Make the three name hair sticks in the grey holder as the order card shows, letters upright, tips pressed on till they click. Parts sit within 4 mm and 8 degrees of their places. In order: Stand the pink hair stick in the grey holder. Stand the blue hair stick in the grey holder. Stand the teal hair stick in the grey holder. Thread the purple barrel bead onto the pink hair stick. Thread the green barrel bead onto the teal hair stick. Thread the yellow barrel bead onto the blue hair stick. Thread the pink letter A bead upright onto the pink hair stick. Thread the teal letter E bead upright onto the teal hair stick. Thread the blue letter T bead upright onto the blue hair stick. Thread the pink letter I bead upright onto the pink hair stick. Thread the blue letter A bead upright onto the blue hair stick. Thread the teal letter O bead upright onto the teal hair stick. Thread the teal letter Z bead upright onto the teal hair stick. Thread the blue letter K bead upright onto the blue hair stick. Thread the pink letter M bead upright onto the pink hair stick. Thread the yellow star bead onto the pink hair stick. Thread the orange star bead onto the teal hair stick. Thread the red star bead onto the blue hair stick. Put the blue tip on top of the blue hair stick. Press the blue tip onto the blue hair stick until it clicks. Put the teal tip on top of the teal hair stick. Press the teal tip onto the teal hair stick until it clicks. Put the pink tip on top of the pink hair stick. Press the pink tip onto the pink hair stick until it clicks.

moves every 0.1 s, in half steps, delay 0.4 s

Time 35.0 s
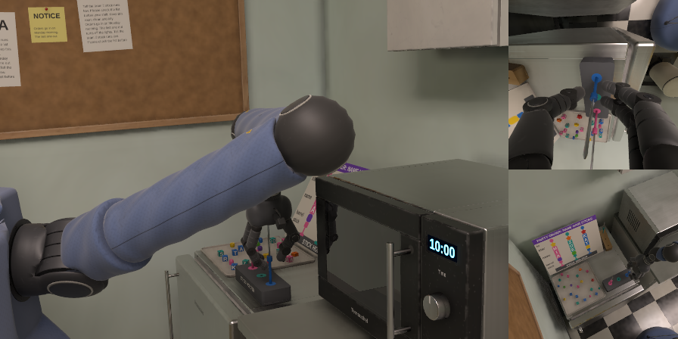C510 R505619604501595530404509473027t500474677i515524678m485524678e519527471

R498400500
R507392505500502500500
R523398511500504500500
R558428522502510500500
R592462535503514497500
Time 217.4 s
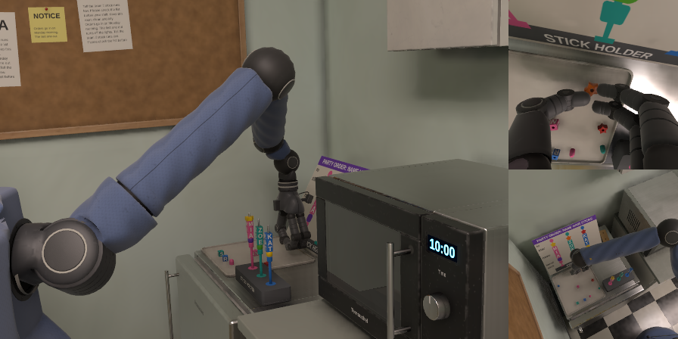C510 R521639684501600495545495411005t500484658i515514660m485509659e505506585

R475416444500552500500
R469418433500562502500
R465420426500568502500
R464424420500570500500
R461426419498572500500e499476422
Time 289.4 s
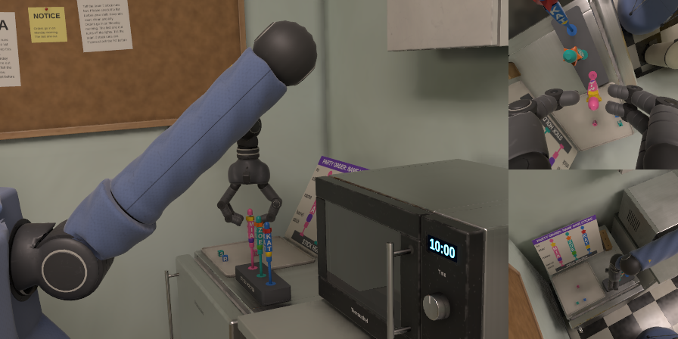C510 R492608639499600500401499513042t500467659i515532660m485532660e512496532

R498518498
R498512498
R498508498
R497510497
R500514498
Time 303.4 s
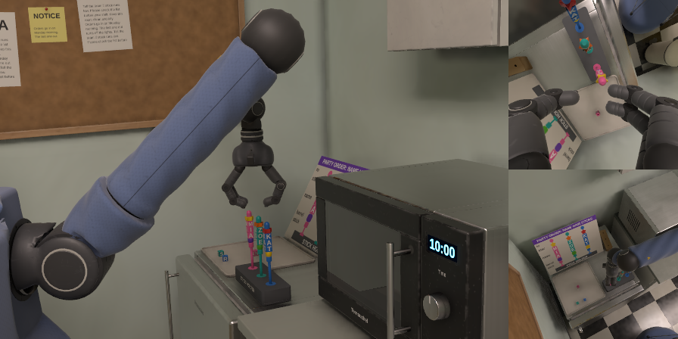C510 R496595643500600500401500513042t500467659i515531660m485532660e507490533

R493514489t500502500
R497514495t500500499
R497510497t500501500
R497506497t500500499i500498500m500499500
R498504498t500499500i500500501m500500501
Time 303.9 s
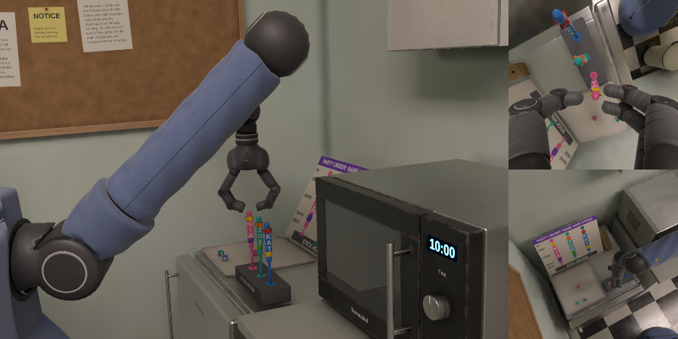C510 R492596636500600500401500511028t500474659i515524660m485525660e508492527

R500502498t500501500i500501500
R502498498i500501500
R501496496
R501496496
hold
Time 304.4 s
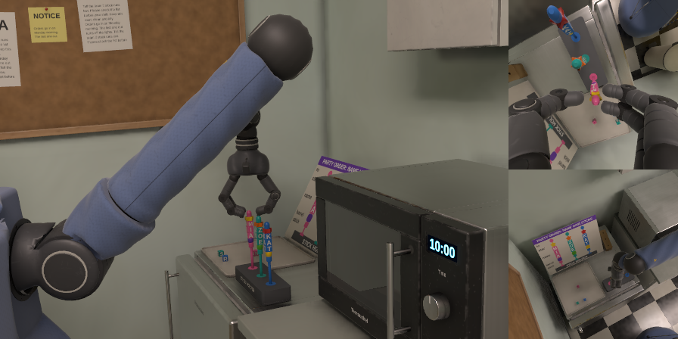C510 R492599636500600500401500511026t500474658i515523660m485524660e510493528

R502496498
hold
hold
R499498496
R501498496
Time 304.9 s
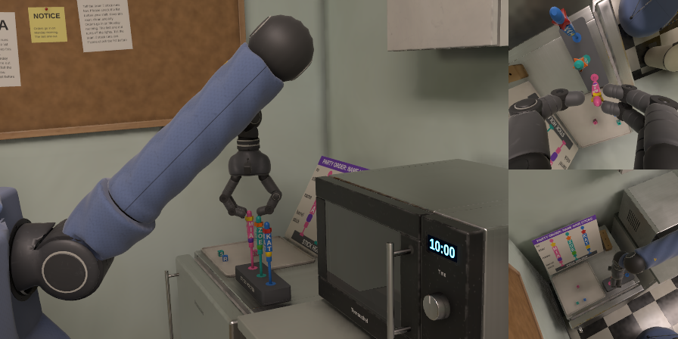C510 R493600635500600500401500511026t500475658i515524660m485524661e510494527

hold
R500496498
R500496498
R502496498
hold
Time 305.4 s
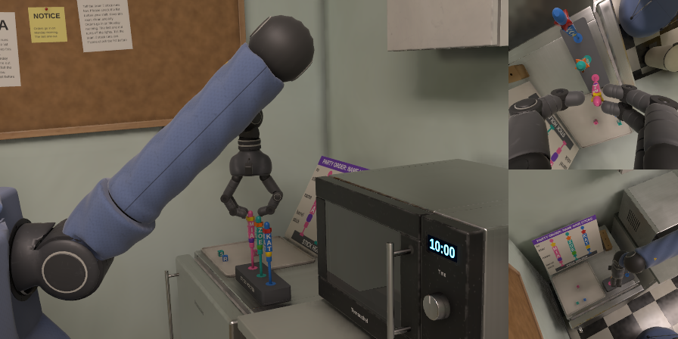C510 R494600635500600500401500511026t500475658i515524660m485524661e510494527

R499496496
hold
hold
hold
R500498498
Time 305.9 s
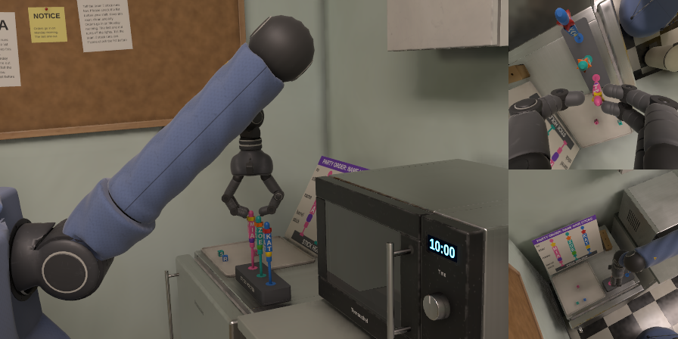C510 R495600635500600500401500511026t500475658i515524660m485524661e510494527

hold
R499498496
R499496496
Re498498500
hold
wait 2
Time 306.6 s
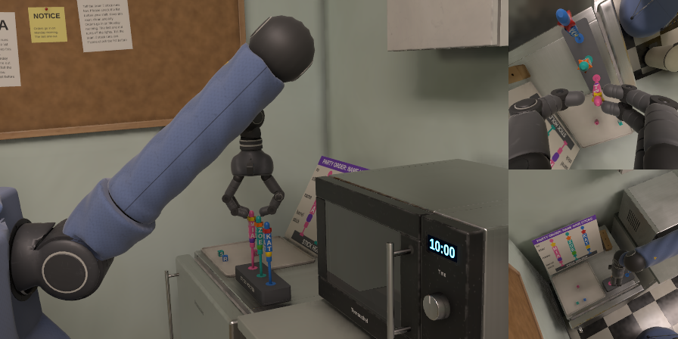C510 R495600635500600500401500511026t500475658i515524660m485524661e510494526

hold
R492498500
R484496504
R481496506
R480496504
R486498501
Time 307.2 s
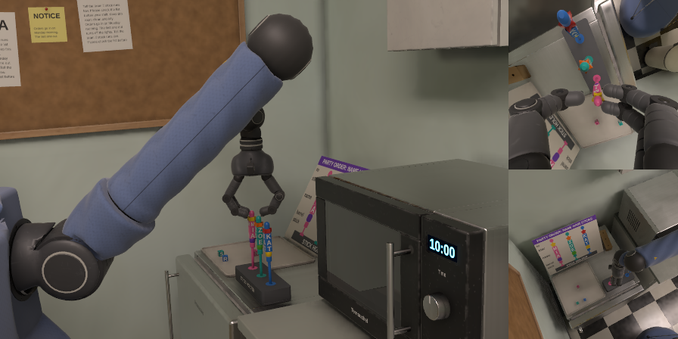C510 R495600635500600500401500511026t500475658i515524660m485524661e510493526

R494498499
R496498499
hold
R496496499
R496496499
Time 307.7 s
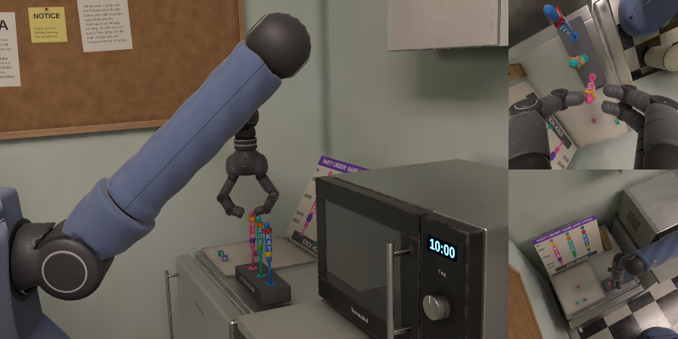C510 R491600636500600500401500511026t500475658i515524660m485524661e509492528

R496496499
R496498499
R496498499
R494496499
hold
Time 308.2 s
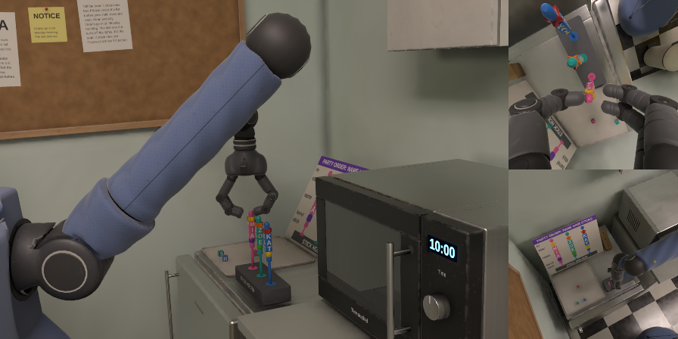C510 R491600636500600500401500511026t500475658i515524660m485524661e509492529

R496496499
R496498499
hold
hold
hold
R500496498
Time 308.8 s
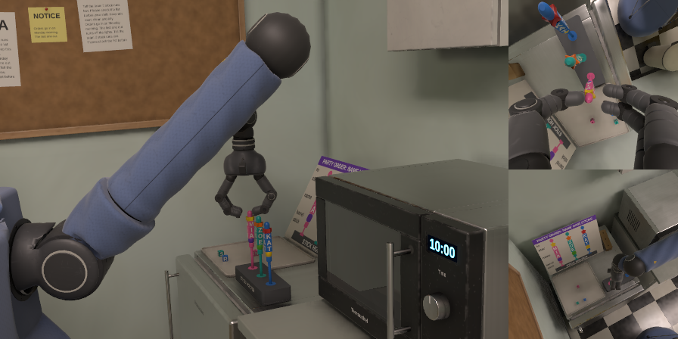C510 R490600637500600500401500511026t500475658i515524660m485524661e509492529

R501496496
R501494496
R501490496
R502480498
R501470496
R502460483
R509456467
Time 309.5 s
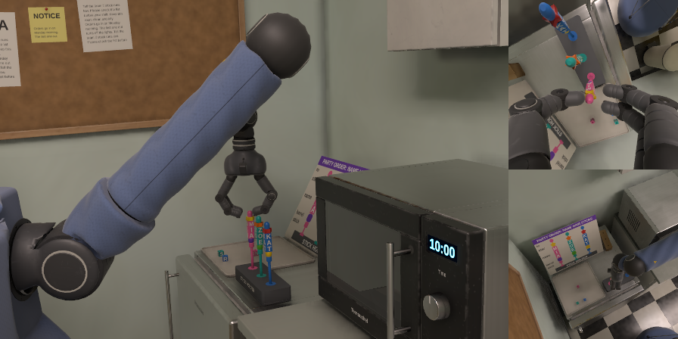C510 R490600637500600500401500511026t500475658i515524660m485524661e509492529

R521464440
R529476420
R534488412500502498500
R532496415e481496422
R527504426498502498500e462480433
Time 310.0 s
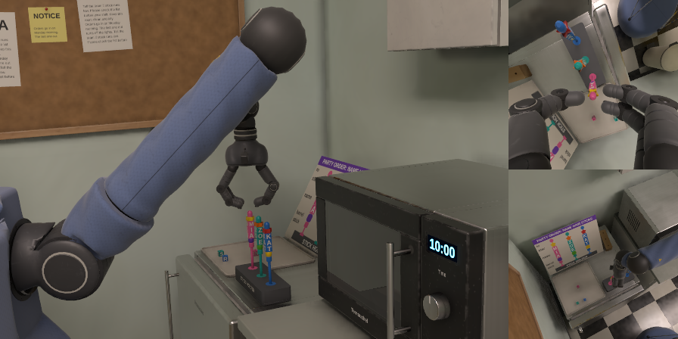C510 R492592633500600500401500511026t500475658i515524660m485524661e506490523

R519508438e474490446
R513514458e496508466
R509520475e509514484
R504520489
R499512496
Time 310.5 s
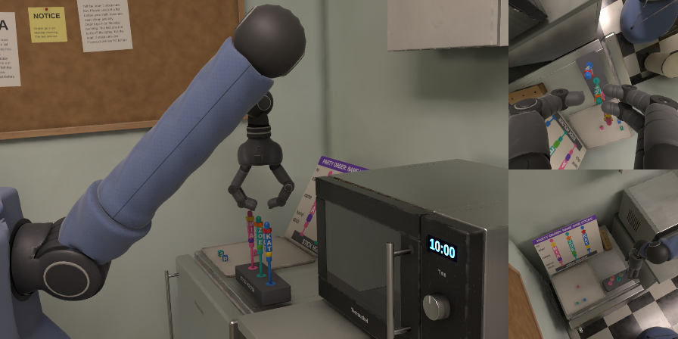C510 R501590612500600501401500512026t500475658i515524660m485524661e503490501

R496504499
R495500497
R497500497
hold
hold
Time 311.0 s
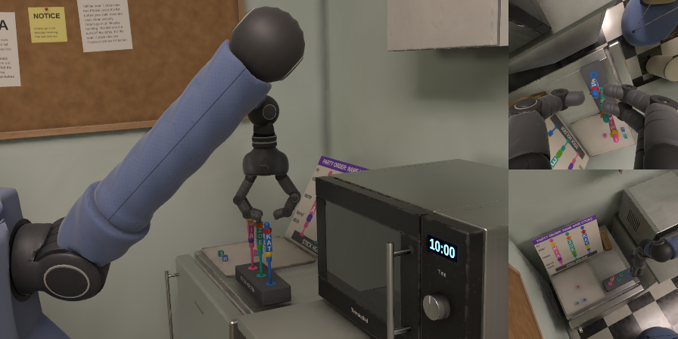C510 R503595606500600500401500513026t500475658i515524660m485524661e503492496

hold
R500506498500498500500
R499516496500496500500
R499516496
R500510498
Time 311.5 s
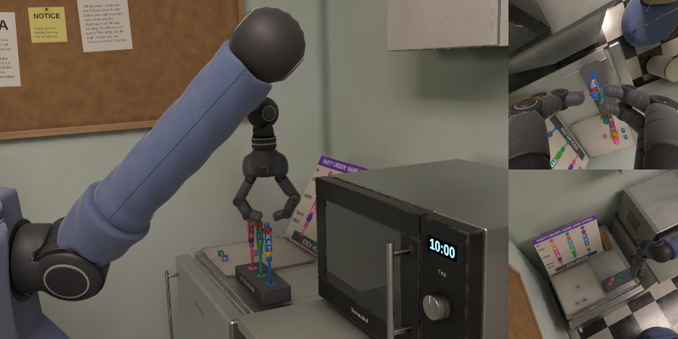C510 R503595606500600500401500513026t500475658i515524660m485524661e503493496

R498506498
R498504498
R499500496
R503498495
R503498495
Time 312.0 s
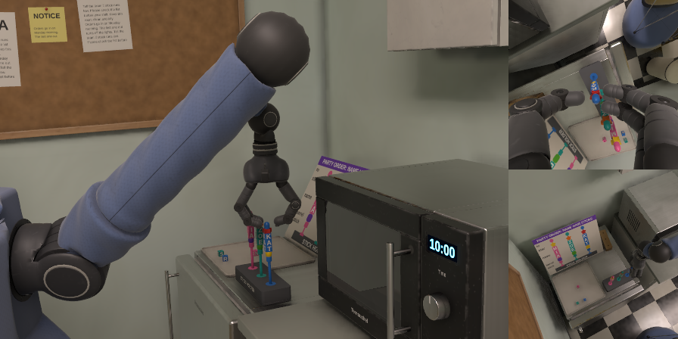C510 R504599606500600500401500511026t500475658i515524660m485524661e505494496

R501498496
R502496498
R502496498
hold
R499498496
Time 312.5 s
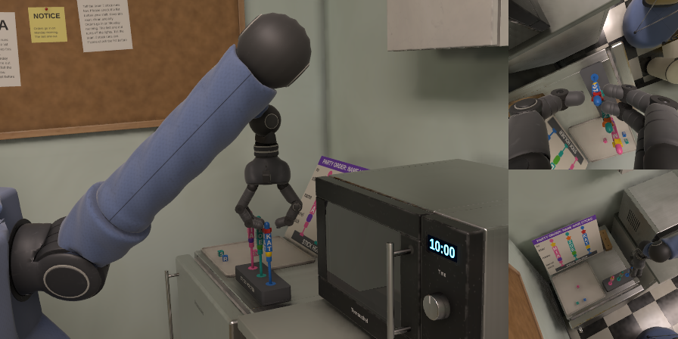C510 R504600605500600500401500511026t500475658i515524660m485524661e506495496

R499496496
R499496496
R500496498
R502498498
hold
